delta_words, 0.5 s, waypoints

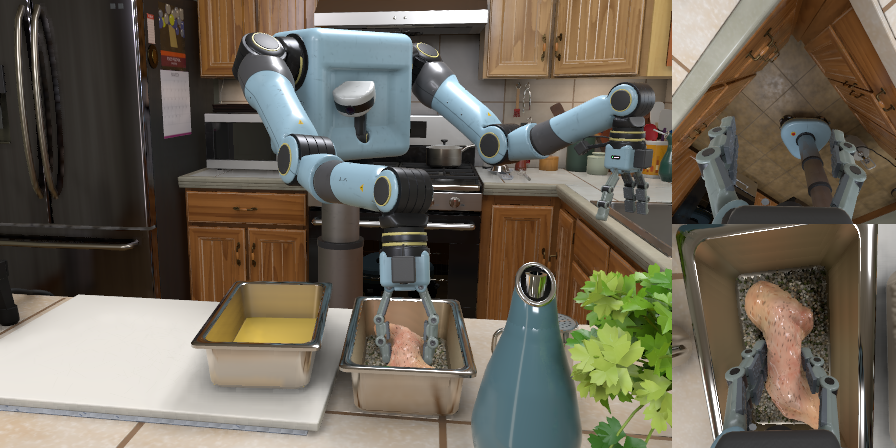R 99 359 800, 2 96 -27, -99 6 15, 42. L 569 245 1215, 0 100 0, -81 0 -59, 104. Camera 386, 0 21 98, 100 0 0

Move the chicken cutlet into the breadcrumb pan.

R left 1 down 5 away 1 tipaway 0 close 2
